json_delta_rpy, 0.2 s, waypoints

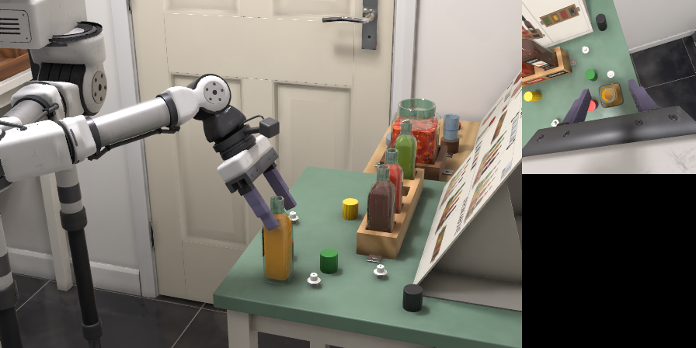R 658 -149 128, 55 -10 -83, -19 -98 0, 68. Base. Camera 892 -1272 712, -21 89 -41, 98 22 -3

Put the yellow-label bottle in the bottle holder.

{"arm": {"position": {"x": -0.9, "y": -0.3, "z": -36.0}, "rotation": {"roll": 0.0, "pitch": 0.0, "yaw": -0.5}, "grip": 0.25}}
